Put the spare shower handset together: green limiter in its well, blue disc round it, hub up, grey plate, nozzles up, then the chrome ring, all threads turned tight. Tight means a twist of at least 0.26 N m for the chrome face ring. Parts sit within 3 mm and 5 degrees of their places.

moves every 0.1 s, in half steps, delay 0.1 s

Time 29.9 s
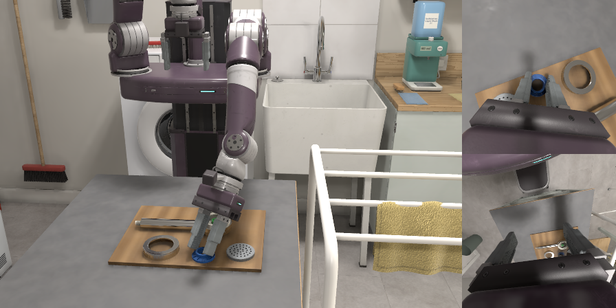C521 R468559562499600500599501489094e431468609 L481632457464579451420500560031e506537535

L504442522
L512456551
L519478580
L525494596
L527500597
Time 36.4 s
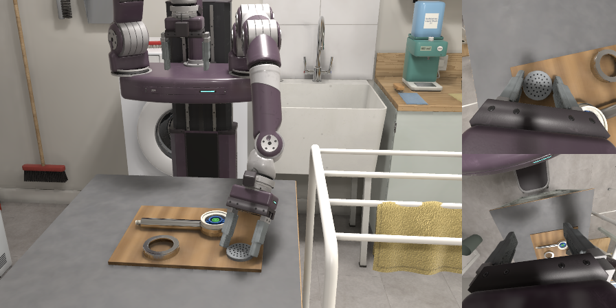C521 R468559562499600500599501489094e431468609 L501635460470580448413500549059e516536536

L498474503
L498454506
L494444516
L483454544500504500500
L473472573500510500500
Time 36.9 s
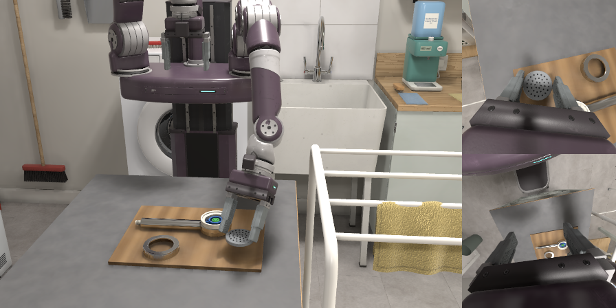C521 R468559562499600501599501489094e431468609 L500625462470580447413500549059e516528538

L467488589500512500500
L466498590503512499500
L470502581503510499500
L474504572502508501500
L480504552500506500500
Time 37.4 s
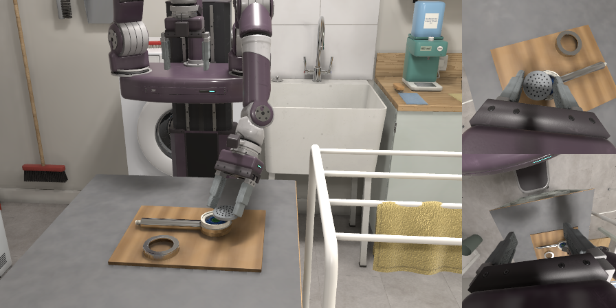C521 R468559562499600501599501489094e431468609 L493623483466580450418500557059e513518548

L488502533500504500500
L493500517
hold
hold
hold
L495500497
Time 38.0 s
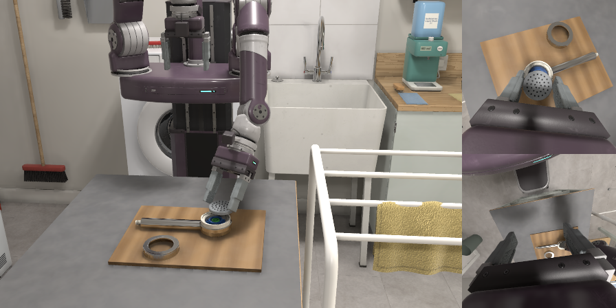C521 R468559562499600500599501489094e431468609 L491624489464580451419500559059e512517552

L489502488
L483502482
L483504479
L488506485
L494506494
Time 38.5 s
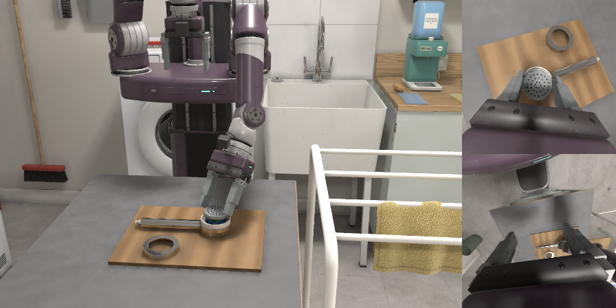C521 R468559562499600500599501489094e431468609 L488625485465580452419500559059e510519549

L497506501
L498506503
L499502502
hold
hold
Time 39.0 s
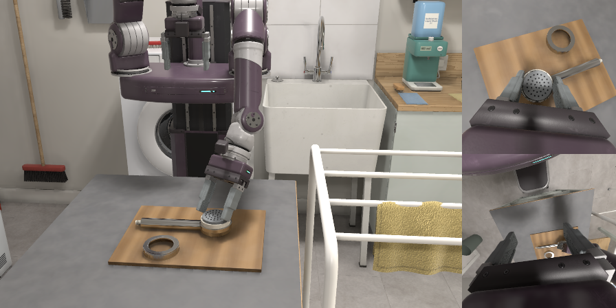C521 R468559562499600500599501489094e431468609 L487627484464580451419500559059e509521548

hold
L499498502500502500510
L499498502500502500508
L499498502500500500500
hold
hold
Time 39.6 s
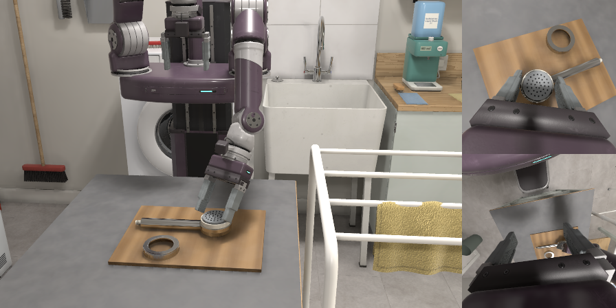C521 R468559562499600500599501489094e431468609 L487627484464580452420500560067e509521548

hold
L499488502
L494478498500500500506
L476476486500504500500
L456480476500508500513
L439488462500510500500
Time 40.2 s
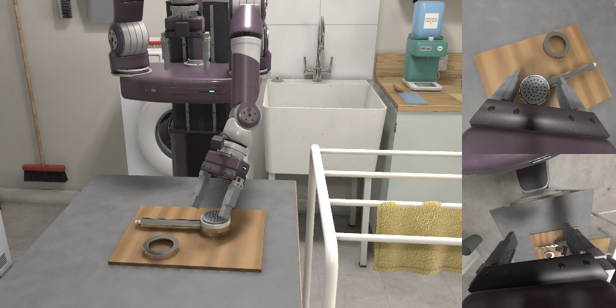C521 R468559562499600500599501489094e431468609 L483623482463580452421500561081e508519548

L428494452500512500509
L423498449500512500500
L425500450499512502504
L437510458497510501500
L452520468497508501500
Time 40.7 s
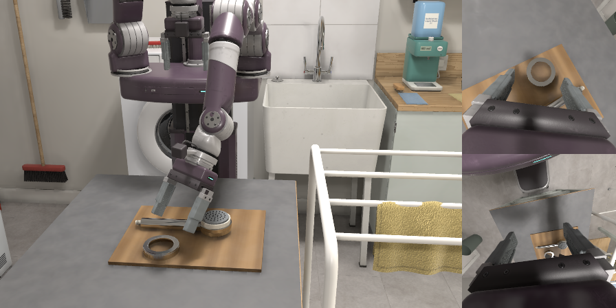C521 R468559561499600500599501489094e431468609 L464623469458580457428500569094e498524540

L469522482
L487518491
L495510497
hold
hold
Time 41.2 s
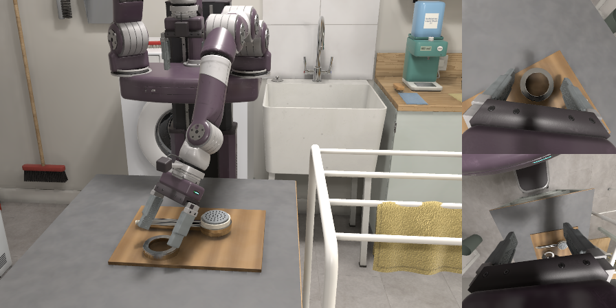C521 R468559562499600500599501489094e431468609 L458629465457580458430500571094e495533537

hold
L499508502
L497520501
L497526501
L497524501
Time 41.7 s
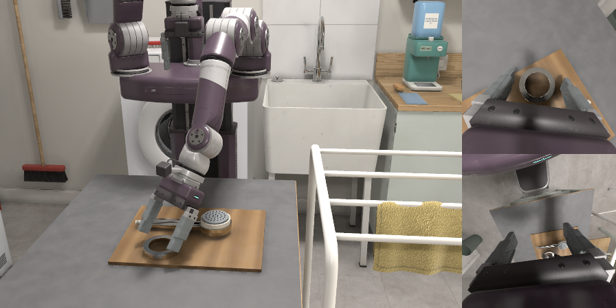C521 R468559562499600500599501489094e431468609 L458632465457580458430500571094e494535537

L499514502
hold
hold
L501498503500500500473
hold
hold
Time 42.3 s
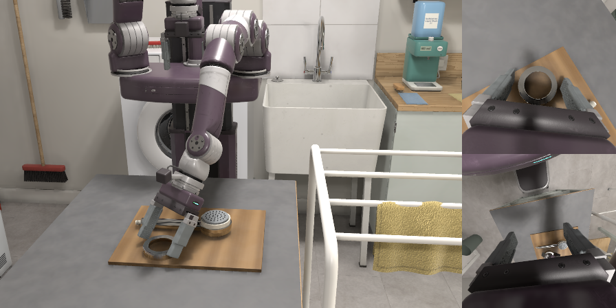C521 R468559562499600500599501489094e431468609 L458634464457580457430500571094e494538537

hold
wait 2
R498504496501504498500 L499486502
R496510488502508497496 L501472503
R491520477503516495500 L503450507
R489530466506522492497 L513434513
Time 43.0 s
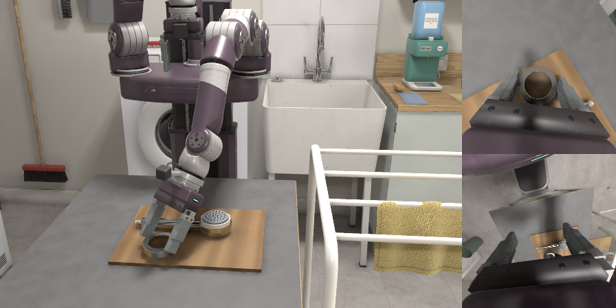C521 R467560560500600501599500486090e431468607 L458632464457579457430500571076e494536537

R489538459507528490500 L541450532500494500500
R486542452507532490496 L568476550500488500500
R487542451508532488500 L583492560503486499500
R486542452508532488496 L584500561503488499500
R484544451508532488500 L577504558501488498500
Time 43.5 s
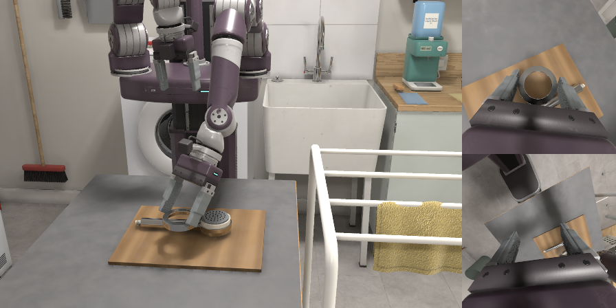C521 R464570548511599508591493460083e433473594 L471622473460579454425500566076e501521543

R484544448508532488497 L567504551501490498500
R484542448507532490500 L548502536501492498500e524488514
R484542448507532490496 L529500524e516490506
R484544448508532488500 L513500513500498500500e507496500
R484544448508534488497 L503500507e504500498
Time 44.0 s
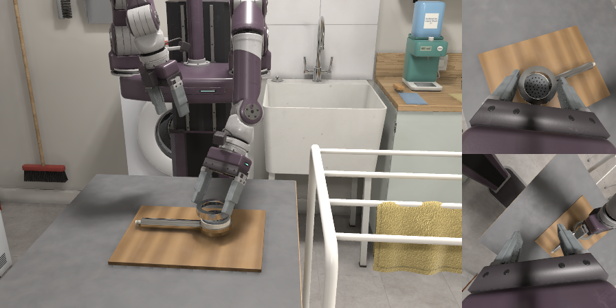C521 R460582534524597511574489434072e432481578 L487622484464580451420500560076e509516549

R485542450508534488500 Le502500497
R487542448508532488496
R487540448506532487500
R485542450506534487496
R484542448508532488500
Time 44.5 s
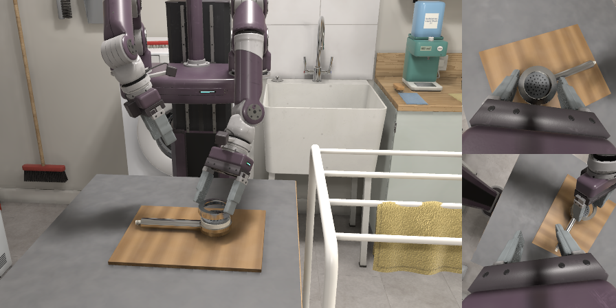C521 R457594519537592510550489414065e428494564 L487622484464579451420500559076e510516548

R485542447508532488497
R485542447508534488500
R485542447508534488496
R487542448507532490500 L501498503
R487542448507532490497
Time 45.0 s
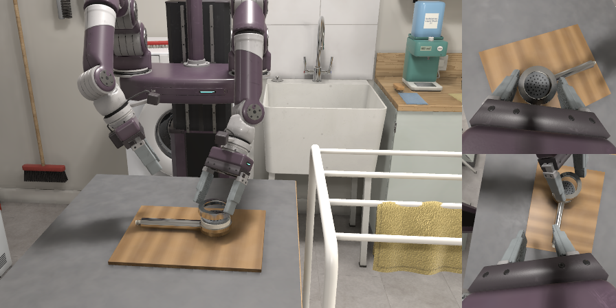C521 R453606504549587504520494402054e422509553 L487622484464579451420500559076e510516549

R489542452506532487500
R495546456506532487500
R508554467503522492500
R515558477501512496500
R517548489
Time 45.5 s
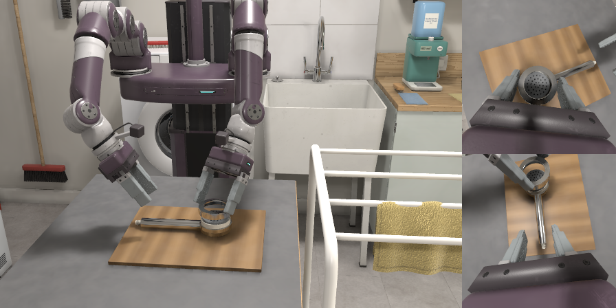C521 R451620492557582496493500400051e418526546 L487622484464579451420500559076e510516549

R516530498
R509514501
hold
hold
hold
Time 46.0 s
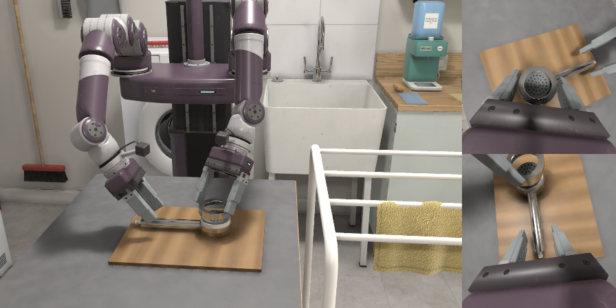C521 R454628490558582495491500400051e420534545 L487622484464579451420500559076e510516549

hold
R499496504
hold
R499496504
hold
hold
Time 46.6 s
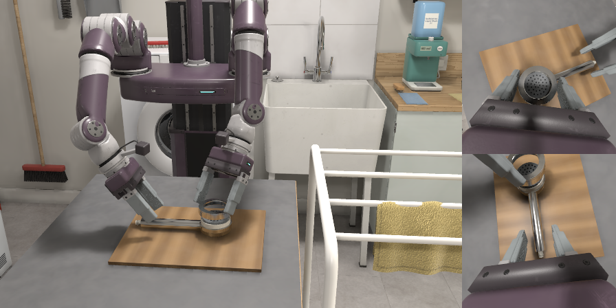C521 R454627490558582494491500400051e420534545 L487622484464579451420500559076e510516548

hold
R501500503 L499500502
R501502506 L499502502
R500504507 L499502502
R499506509 L499504502
R499508509 L499504502
R498508506 L499504502
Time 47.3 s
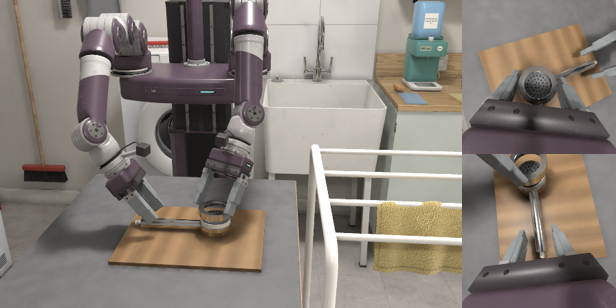C521 R454629491558581495491500400051e420534545 L487623484464579451420500559076e510517548

R499510504 L501504503
R501508503 L501504503
R501508503 L499502502
R499510504 L498504503
R498510503 L499504504
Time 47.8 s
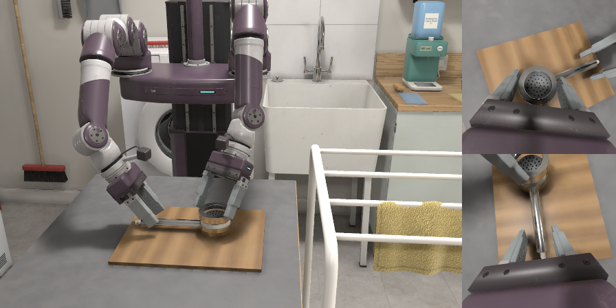C521 R454631491558582495491500400051e420536544 L487625484464579451420500559076e510518548

R499508502 L501504503
R499508502 L501504503
R501508503 L499504502
R501506503 L499502502
hold
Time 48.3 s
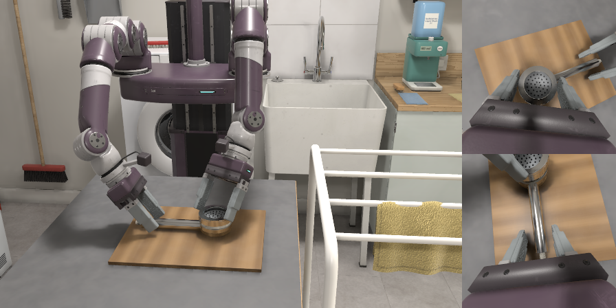C521 R454634491558582495491500400051e420539544 L487627484464579451420500559076e510520547

hold
hold
R499498502500500500462 L499500502500500500518
hold
hold
hold
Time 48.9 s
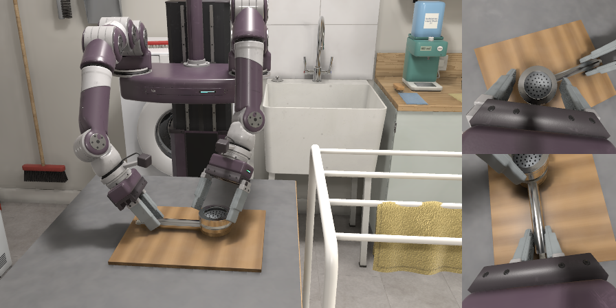C521 R454635491558582495491500400023e420539544 L487627484464580451420500559094e510520547

L501492503
L501480503
L499472504504500501500
L501468506509502504500
L503472507516506508500
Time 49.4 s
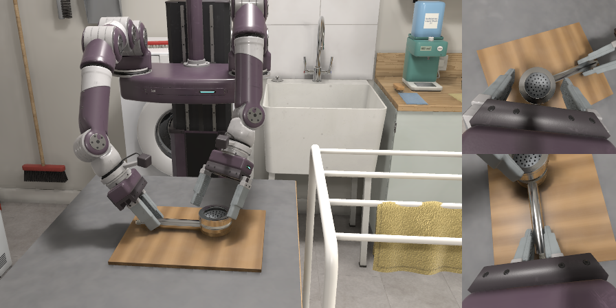C521 R454635491558582495491500400023e420539544 L487623484464580452420499559094e510517548

L503484509524508511500
L504492512529508510500
L504496512532508502500
L503498509530506494500
L501500506529504486500
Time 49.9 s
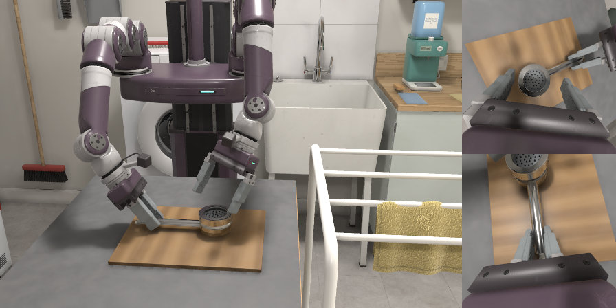C521 R454635491558582495491500400023e420539544 L488619486456586473424480562094e513512542

L502502504524504478500
L502504504517502471500
L501506503512500467500
L498508503512500467500
L499506502509500468500
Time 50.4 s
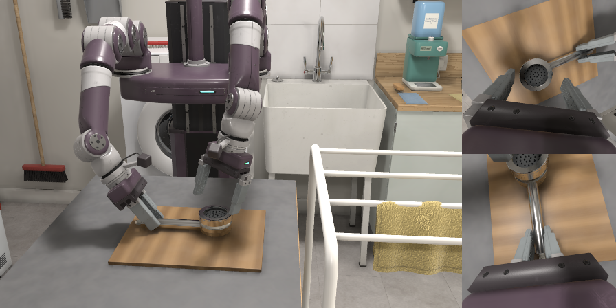C521 R454635491558582495491500400023e420539544 L489621486475597493421484560094e507515540

L501506503508500469500
L501504503507500476500
L499502502504500483500
L498500503501500491500
hold
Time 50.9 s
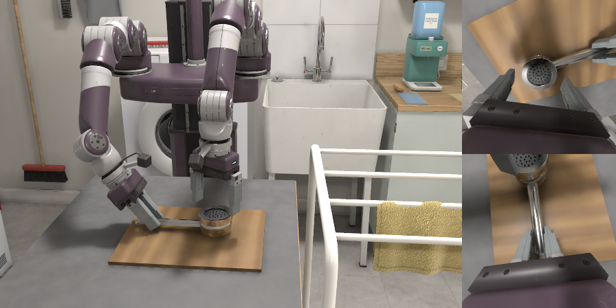C521 R454635491558582495491500400023e420539544 L489622486499600500419499559094e499519539

hold
L501498503
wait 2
L501504503
L499512502
L499520502
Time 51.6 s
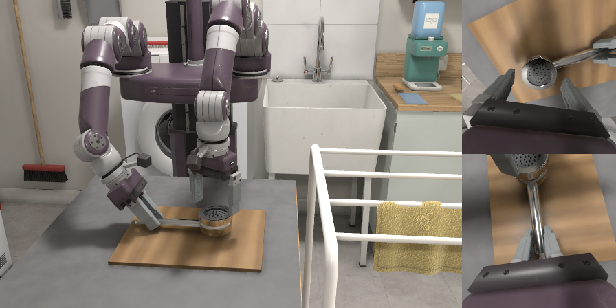C521 R454635491558582495491500400023e420539544 L489623486500600500419500559094e498519539

L499524502
L499520502
L499514504
L499506504
hold
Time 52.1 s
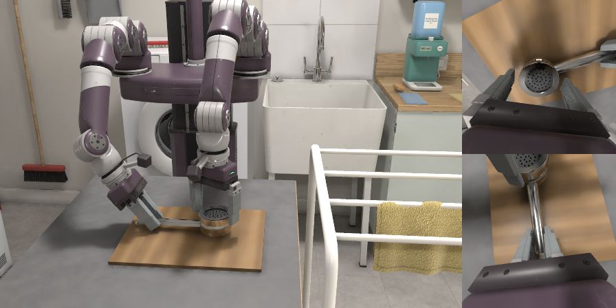C521 R454635491558582495491500400023e420539544 L488629486500600500419500559094e498524537

L499498502500500500473
hold
hold
L501498503
hold
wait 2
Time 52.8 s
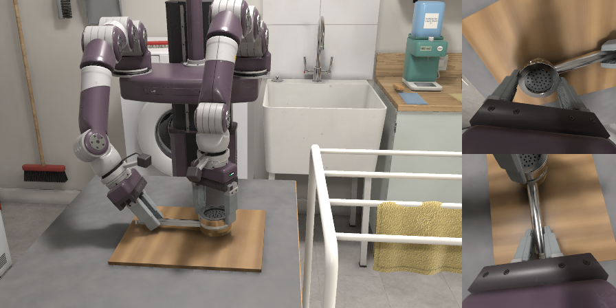C521 R454635491558582495491500400023e420539544 L488629486500600500419500559076e498524537

hold
hold
L502498504
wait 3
L502498501500520500500
L502498501500546500500
L502498501500574500500
L502498501500594500500
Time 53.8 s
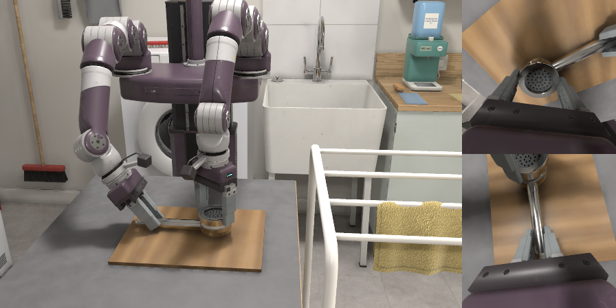C521 R454635491558582495491500400023e420539544 L488629486500600500436500576076e498524537

L502498501500602500500
L502498501502604501500
L503498499502606501500
L503500499500604500500
L503500499500604500500
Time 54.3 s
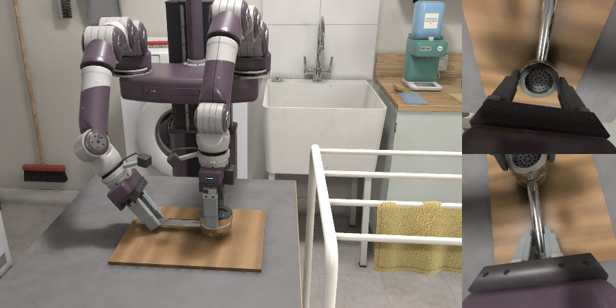C521 R454635491558582495490500400023e420539544 L488629486500600500527500596076e498524537

L502500501500604500500
L500500500500606500500
L500500500500606500500
L500500500500606500500
L500498500500606500500
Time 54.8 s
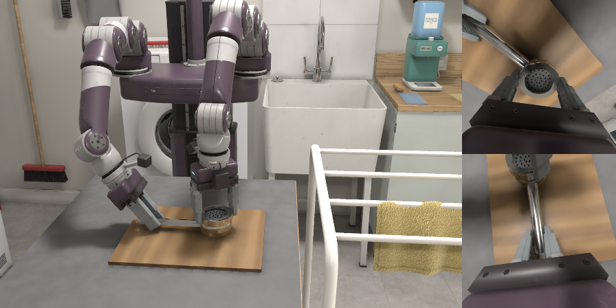C521 R454635491558582494490500400023e420539544 L489629486500600500595500530076e498524537

L500498500500604500500
L500498500500606500500
L500498500500606500500
L497500501499606502500
L497500501499604502500
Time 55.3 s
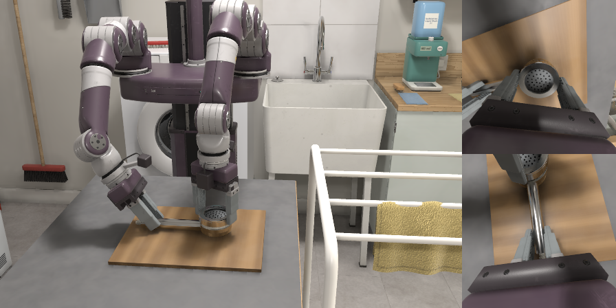C521 R454635491558582494490500400023e420539544 L489629486500600500577500436076e498525537

L497498501499604502500
L497498501500604500500
L499498502500606500500
L498500503502606501500
L498500503502604501500
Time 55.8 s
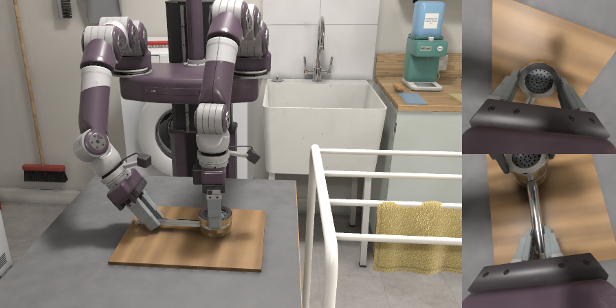C521 R454635491558582494490500400023e420539544 L489629486500600500489500401076e498525538

L499500504501604503500
L499500504502604501500
L499498504500604500500
L499498504500600500500
L501498503500580500500
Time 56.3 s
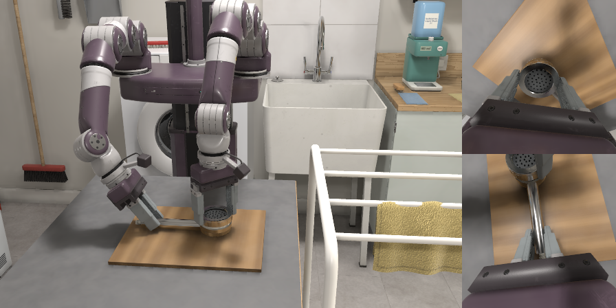C521 R454635491558582495491500400023e420539544 L488629486500600500411500455076e498525538

L501498503500556500500
L501498503500530500500
L501498503500510500500
hold
hold
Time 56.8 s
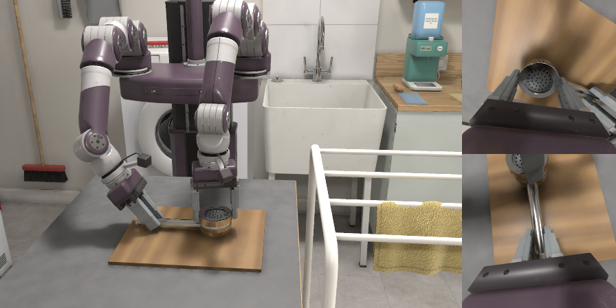C521 R454635491558582495491500400023e420539544 L488629486500600500401500489076e498525538

L501498503500500500512
hold
hold
hold
L499498502500488500500
L499498502500468500500
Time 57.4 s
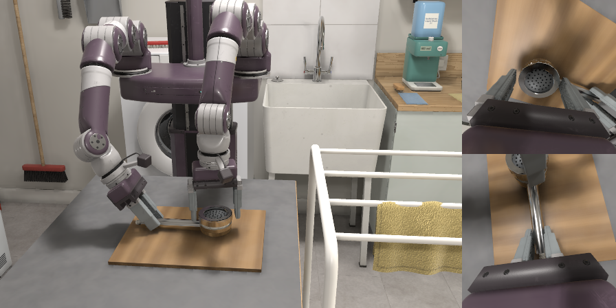C521 R454635491558582495491500400023e420539544 L489629486500600500401500489088e498525538

L501498503500440500500
L501498503500412500500
L502498501498398499500
L500498500499394497500
L499498502501392498500
